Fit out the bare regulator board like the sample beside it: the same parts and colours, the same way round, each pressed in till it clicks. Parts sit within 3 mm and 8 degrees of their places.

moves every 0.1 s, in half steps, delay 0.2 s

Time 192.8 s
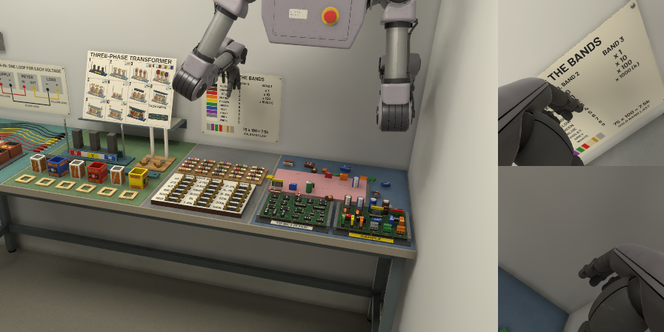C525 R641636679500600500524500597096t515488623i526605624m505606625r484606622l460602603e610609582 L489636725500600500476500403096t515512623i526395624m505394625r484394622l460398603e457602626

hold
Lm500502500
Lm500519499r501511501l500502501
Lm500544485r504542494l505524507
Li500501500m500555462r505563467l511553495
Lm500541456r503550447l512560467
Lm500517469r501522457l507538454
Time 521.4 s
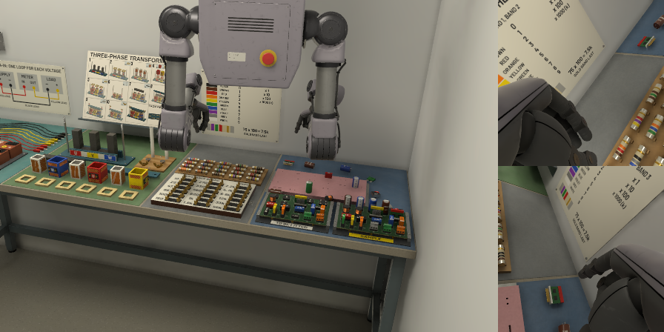C525 R564670696500600501447499585071t515488623i526605625m505543574r489540566l473538559e563641600 L457670703500600500438500422012t515466625i522439625m505439625r489460566l473462560e446641608

hold
hold
hold
hold
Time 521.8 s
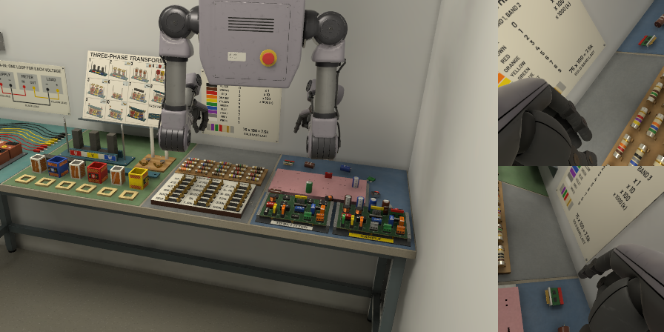C525 R564670696500600501447499585071t515488623i526605625m505543574r489540566l473538559e563641600 L457670702500600500438500422012t515466625i522439625m505439625r489460566l473462560e446641608

R512506497500516500500t500508502i500498501
R524512496500532500500t500511501i499494501
R530516493500538500500t500513501i499491501
R531516495502538499500t500511497i499490500
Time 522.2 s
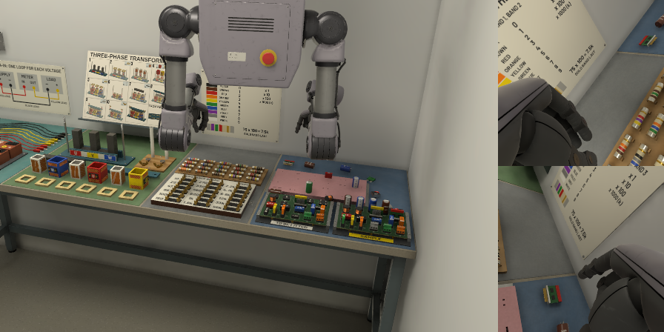C525 R565671696500600501453499588067t515492624i526604625m505543574r489540566l473538559e563641599 L457670703500600500438500422012t515466625i522439625m505439625r489460566l473462560e446641608

R529516496501538497500t500511492i499491499
R528516494499538498500t500511488i499490495
R528516494500538500500t500510487i499490490
R529514496502536499500t500504493i499490487
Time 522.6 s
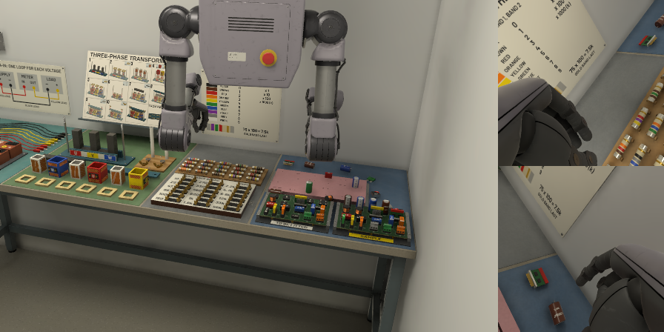C525 R572674694500600501481499598044t515508619i524590625m505543574r489540566l473538559e562640594 L457670702500600500438500422012t515466625i522439625m505439625r489460566l473462560e446641608

R530516493501538497500t500504496i499491489
R528516494499538498500t500504499i500497494
R528516494499538498500t500503499i500497498
R529516496501538497500t501505499i500496499
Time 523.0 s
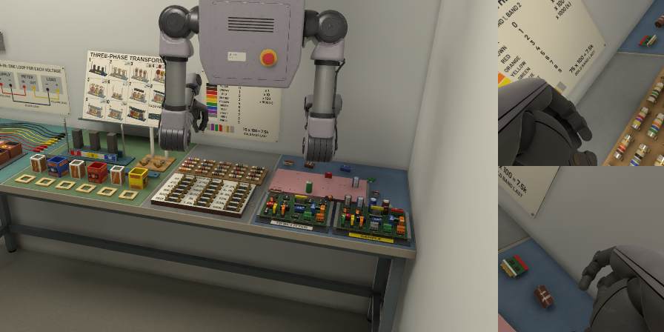C525 R578677693501600501508499600029t515516609i524576611m505543574r489540566l473538559e559639591 L456670702500600500438500422012t515466625i522439625m505439625r489460566l473462560e446641608

R528516494501538497500t500501500i500498500
R528516494500538500500
R529516496500538500500
R531514495501538497500t500499500
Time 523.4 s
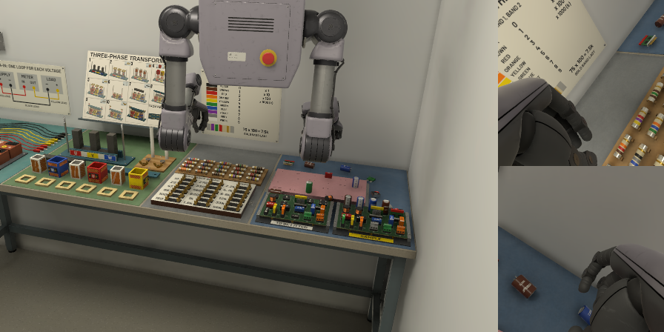C525 R584681692502600501536499593024t516520609i523574610m505543574r489540566l473538559e557639590 L456670702500600500438500422012t515466625i522439625m505439625r489460566l473462560e446641608

R529514496501536497500
R528516494500538500500
R529516496500538500500
R529516496499538498500
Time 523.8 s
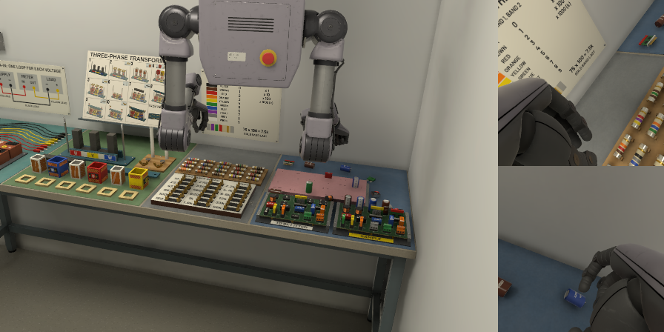C525 R591684691502600501561498580025t515519609i523574610m505543574r489540566l473538559e557639591 L456670702500600500438500422012t515466625i522439625m505439625r489460566l473462560e446641608

R528516494499538498500
R529514496500538500500
R531514495500538500500
R531514495499536498500
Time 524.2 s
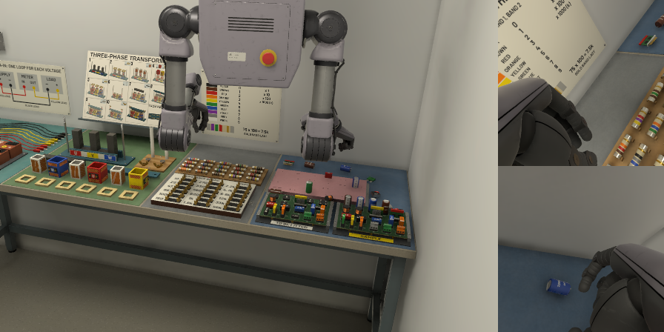C525 R596687690502600500578498562025t516519609i523574610m505543574r489540566l473538559e559640594 L456670702500600500438500422012t515466625i522439625m505439625r489460566l473462560e446641608

R528516494499538498500
R528516494499538498500
R529514496499536498500
R529514496500536500500
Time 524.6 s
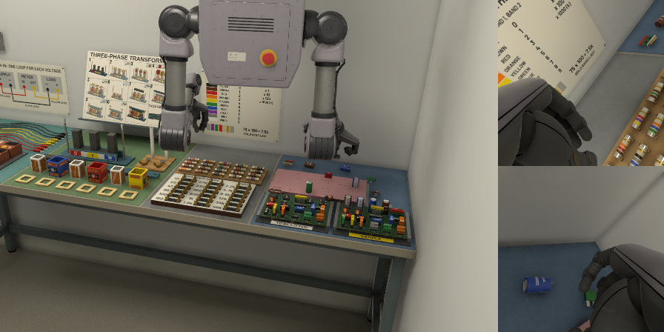C525 R603691688503600499594498534025t516519609i523574610m505543574r489540566l473538559e562641599 L456670702500600500438500422012t515466625i522439625m505439625r489460566l473462560e446641608

R529516496500538500500
R528516494500538500500
R529514496499538498500
R529514496499536498500
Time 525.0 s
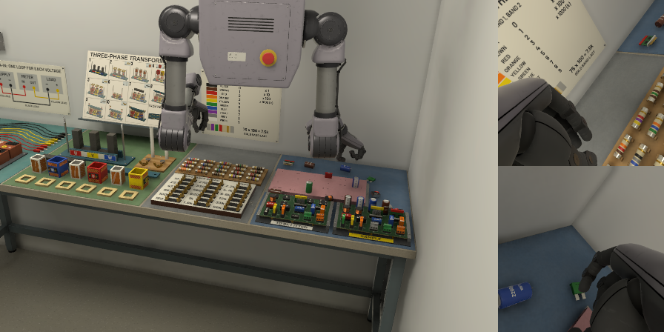C525 R609694687503600499600498506025t516519609i523574610m505543574r489540566l473538559e565642605 L456670702500600500438500422012t515466625i522439625m505439625r489460566l473462560e446641608

R528516494500536500500
R530516493500538500500
R531516495500538500500
R529514496499538498500
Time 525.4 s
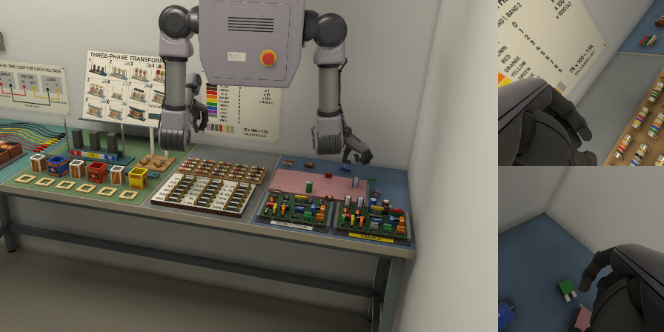C525 R616698686502600498598497478025t516519609i523574610m505543574r489540566l473538559e570642612 L456670702500600500438500422012t515466625i522439625m505439625r489460566l473462560e446641608

R529514496499538498500
R529514496500538500500
R530516493500538500500
R530516493500538500500
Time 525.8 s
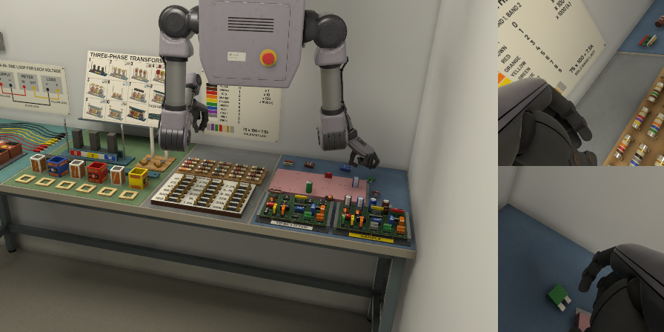C525 R622701685503600498588497452025t516519609i523574610m505543574r489540566l473538559e575641619 L456670702500600500438500422012t515466625i522439625m505439625r489460566l473462560e446641608

R529514496500536500500
R527512497500534500500
R516508497500522500500
hold
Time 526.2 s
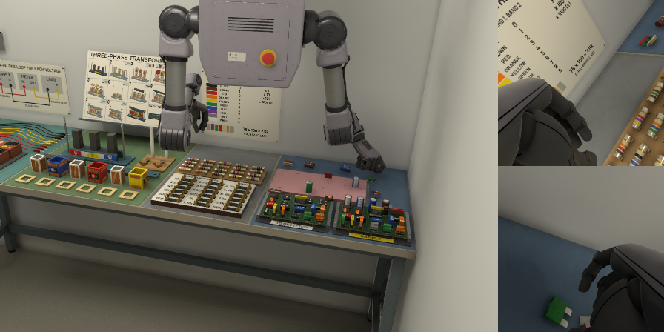C525 R628704683502600497571497430025t516519609i523574610m505543574r489540566l473538559e581639627 L456670702500600500438500422012t515466625i522439625m505439625r489460566l473462560e446641608

hold
R500500500
hold
hold
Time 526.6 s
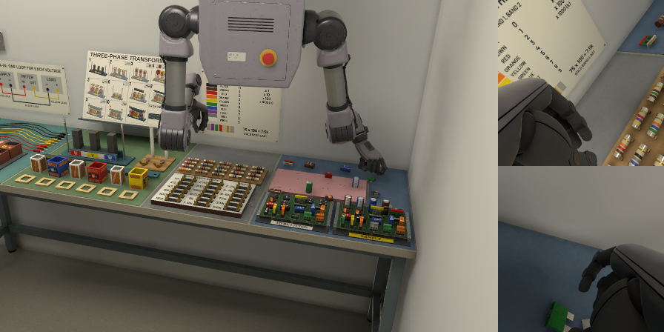C525 R630705683502600497566497425025t516519609i523574610m505543574r489540566l473538559e583638630 L456670702500600500438500422012t515466625i522439625m505439625r489460566l473462560e446641608

R502500499
hold
R502500499
hold
hold
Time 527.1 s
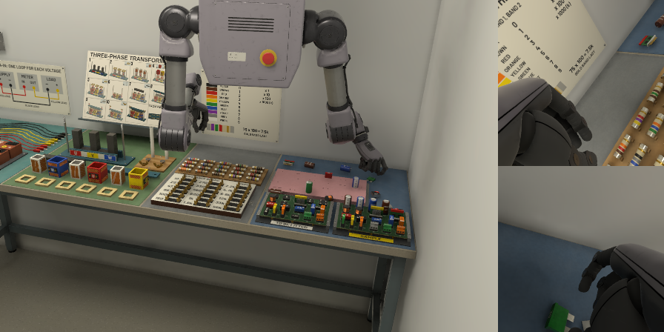C525 R630705683502600497566497425025t516519609i523574610m505543574r489540566l473538559e583638630 L456670702500600500438500422012t515466625i522439625m505439625r489460566l473462560e446641608

R499520503500504500500
R498536505500508500500
R497538503500508500500
R498528501
R500520500
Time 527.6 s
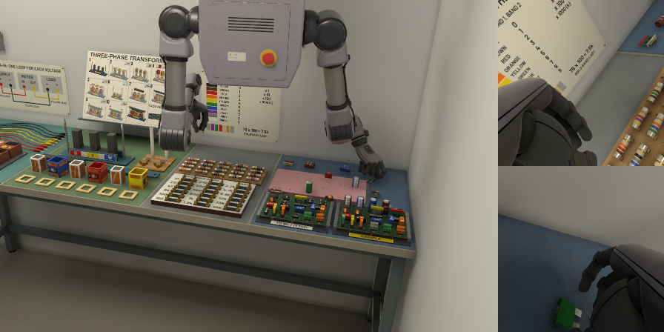C525 R630710684502600497563497423025t516519609i523574610m505543574r489540566l473538559e582638632 L456670703500600500438500422012t515466625i522439625m505439625r489460566l473462560e446641608

R500514500
R501508502
hold
R499504498
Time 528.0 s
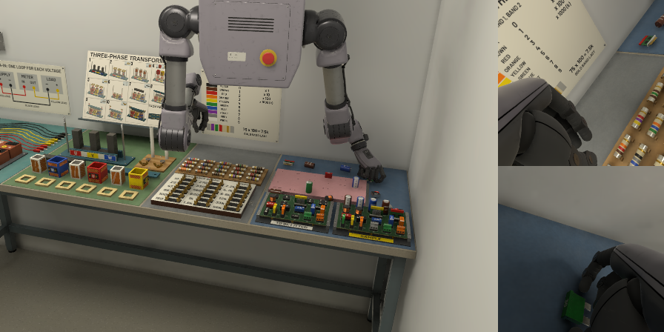C525 R630714684502600497563497422025t515519608i523574610m505543574r489540566l473538559e581637635 L456670703500600500438500422012t515466625i522439625m505439625r489460566l473462560e446641608

hold
Rt501499501
R499502498
Rt501502501i500498500
Rt501505501i500495500
hold
Rt500504500i499495500
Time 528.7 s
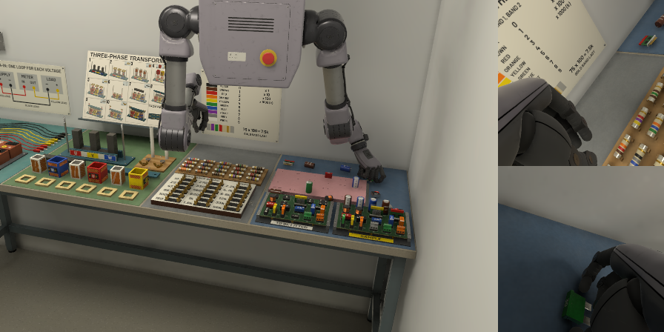C525 R630714684502600498563497422024t515519608i523574610m505543574r489540566l473538559e581637635 L457670702500600500438500422012t515466625i522439625m505439625r489460566l473462560e446641608

Ri500495500
Rt500502500i500495500
Rt500502501i500495500
Rt500503501i499495500
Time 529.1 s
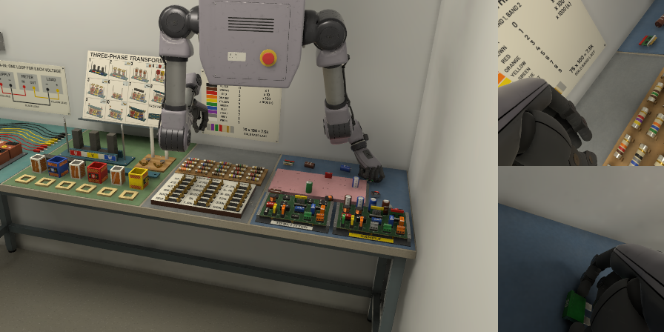C525 R630714684502600498563497422016t515524608i523566610m505543574r489540566l473538559e581637635 L457670703500600500438500422012t515466625i522439625m505439625r489460566l473462560e446641608

Rt500499500i500499499
Rt501502499i500497498m500500499r500500499l500500499
Rt501504499i500496498m500500497r500500497l500500497
R499500498
